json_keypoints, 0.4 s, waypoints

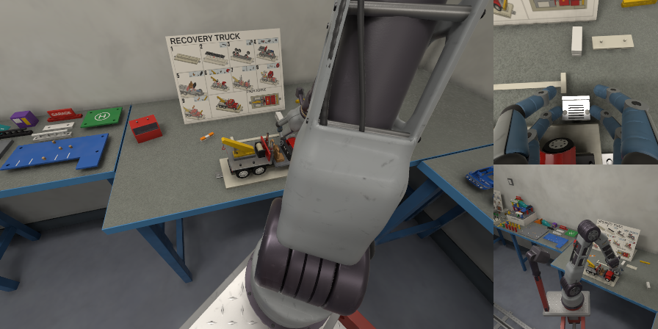R 579 -369 837, 43 -27 -87, -53 -85 0, 55, tips 18 -36 147, 18 35 147, -18 30 148, -18 -29 148. Base. Camera 299 133 1271, 48 -48 -73, -71 -70 0
{"arm": {"points": [527.5, -336.6, 940.9, 598.6, -336.6, 837.2, 558.5, -400.5, 837.1], "thumb": [18.3, -36.1, 146.8], "index": [18.4, 35.4, 146.8], "middle": [-18.4, 29.7, 147.9], "ring": [-18.4, -29.4, 147.8]}, "base": [0.0, 0.0, 0.000]}

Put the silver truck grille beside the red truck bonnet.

{"arm": {"points": [519.3, -351.8, 970.9, 593.7, -344.7, 869.6, 549.0, -405.1, 860.9], "thumb": [18.3, -35.9, 147.0], "index": [18.4, 35.6, 146.9], "middle": [-18.4, 18.1, 145.7], "ring": [-18.4, -17.9, 145.6]}, "base": [0.1, 0.2, 0.000]}
